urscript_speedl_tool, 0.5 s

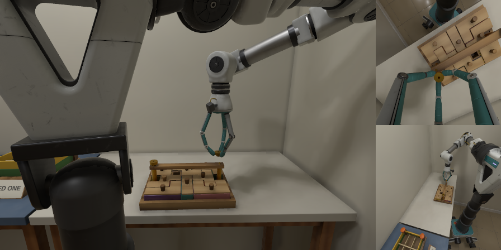R 104 246 600, 0 100 0, -50 0 86, 21, tips 0 -15 199, 15 9 199, -16 10 199. Base. Camera 382, 0 24 97, 100 1 0

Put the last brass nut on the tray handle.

speedl(in_tool([0.003, -0.007, 0.020, 0.00, 0.00, -0.09]), a=5)
rq_move(246)
set_thumb([0.000, 0.000, 0.000])
set_index([-0.002, 0.003, 0.000])
set_middle([0.000, 0.000, 0.000])
set_base([0.000, 0.000, 0.000])
